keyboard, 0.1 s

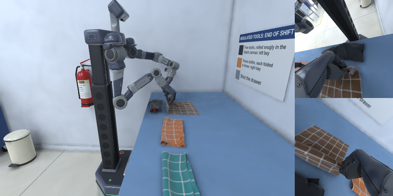R 146 364 1067, -7 99 11, 99 8 -12, 0, tips 17 40 124, 22 52 126, 4 48 126, -13 47 122, -27 49 109. L 155 364 1295, 22 97 11, 88 -24 42, 0, tips 14 -42 124, 22 -52 126, 3 -48 126, -13 -47 121, -28 -48 109. Base. Camera 1282, -1 30 95, 100 4 0

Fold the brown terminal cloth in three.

R> d6 f5 w1 j3 L> d7 f4 w1 k1 j2
